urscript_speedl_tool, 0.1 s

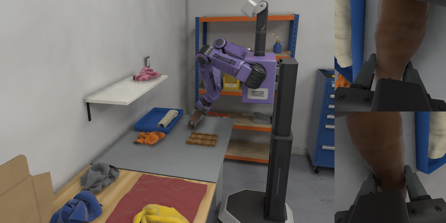R 207 668 1957, -51 84 16, -80 -54 25, 53. L 168 669 1825, -52 84 16, 80 54 -25, 52. Base. Camera 732, -1 32 95, 100 3 0

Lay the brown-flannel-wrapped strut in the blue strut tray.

speedl(in_tool([0.021, 0.130, -0.041, -0.21, 0.06, 0.05]), a=5) # right
rq_move(127) # right
speedl(in_tool([-0.021, -0.130, -0.042, 0.22, -0.03, -0.06]), a=5) # left
rq_move(129) # left
set_base([0.000, 0.000, 0.00])
